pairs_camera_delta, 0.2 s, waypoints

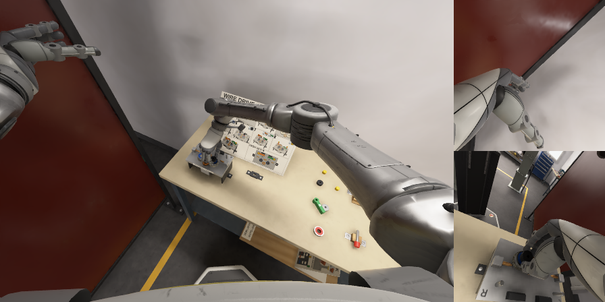R -61 32 811, 1 61 79, -67 59 -45, 19, tips 16 33 134, 26 69 135, 7 68 135, -11 44 69. L -314 -227 365, 51 -61 61, 85 45 -27, 104, tips 9 10 133, 25 -112 135, 6 -113 135, -11 -113 131. Base. Camera 781, 0 -62 -78

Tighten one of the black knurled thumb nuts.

R: position x=+2 y=+1 z=+0 rotation rx=+0.2 ry=+27.2 rz=+35.2 grip=-15 thumb thumb_x=+2 thumb_y=+19 thumb_z=-6 index index_x=-2 index_y=-9 index_z=-3 middle middle_x=-1 middle_y=-8 middle_z=-3 ring ring_x=+0 ring_y=+0 ring_z=-5 | L: position x=+2 y=+0 z=-1 rotation rx=+0.1 ry=-0.1 rz=+0.1 | base forward=+0 left=+0 turn_left=+0.0
